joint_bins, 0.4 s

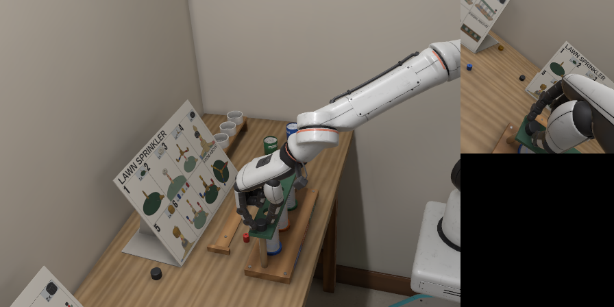R joints -36 -1 113 -41 46 36, 536 288 183, 0 0 -100, 99 10 0, 3, tips 8 48 177, 35 82 178, 10 63 99, -14 59 88, -31 57 79. Torso joints 431. Base. Camera 147 1163 1046, 38 -73 -57, -91 -40 -9

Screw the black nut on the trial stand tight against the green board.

128 128 128 128 128 128 0 133 128 127 124 129 128 128 128 128 128 128 128 128 128 128 128 128 128 128
